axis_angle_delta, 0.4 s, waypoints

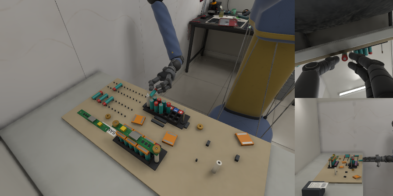R 586 -586 28, 100 -6 0, 6 95 31, 25, tips 0 -24 177, 15 23 178, -15 23 178. Base. Camera 1147 -312 529, -64 -37 -67, -46 88 -5

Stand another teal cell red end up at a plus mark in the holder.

position: 0.0 0.0 0.0; gripper: 0.7; thumb: 0.0 1.1 0.0; index: 0.0 -0.9 0.0; middle: 0.0 -0.9 0.0
base: 0.0 0.0 0.0
